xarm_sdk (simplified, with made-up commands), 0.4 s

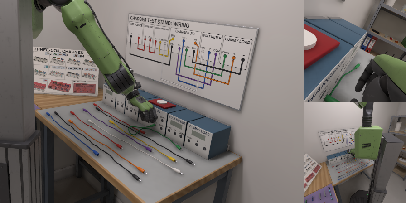R 233 -522 55, 0 -26 -96, -71 -68 19, 7, tips 18 31 107, 18 62 108, 7 43 74, -10 40 66. Base. Camera -921 -462 536, 95 -5 -31, -2 -99 11
arm.set_servo_cartesian([233.3, -521.7, 55.2, 169.1, -10.7, -44.0])
arm.set_gripper_position(59)
arm.move_thumb(17.9, 31.1, 107.0)
arm.move_index(17.8, 62.3, 107.7)
arm.move_middle(6.6, 43.1, 74.2)
arm.move_ring(-10.2, 40.1, 66.0)
base.move(0.0, 0.0, 0.0)

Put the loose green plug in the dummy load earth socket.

arm.set_servo_cartesian([207.3, -557.7, 66.0, 165.4, -15.4, -41.1])
arm.set_gripper_position(58)
arm.move_thumb(17.6, 31.6, 106.6)
arm.move_index(17.7, 62.0, 107.6)
arm.move_middle(6.5, 43.2, 74.4)
arm.move_ring(-10.2, 40.4, 65.5)
